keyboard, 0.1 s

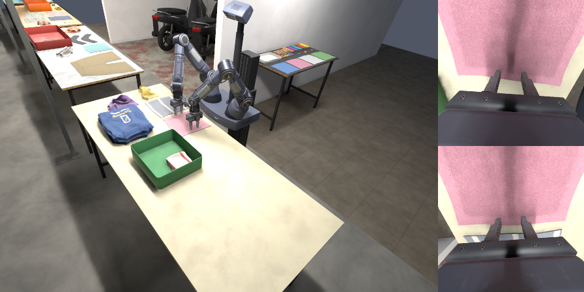R -236 1017 1577, 0 100 0, -77 0 -64, 43. L -101 1016 1402, 0 100 0, 77 0 64, 44. Base. Camera 1045, 5 64 76, 100 -8 0

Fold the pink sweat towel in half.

R> f4 L> f4
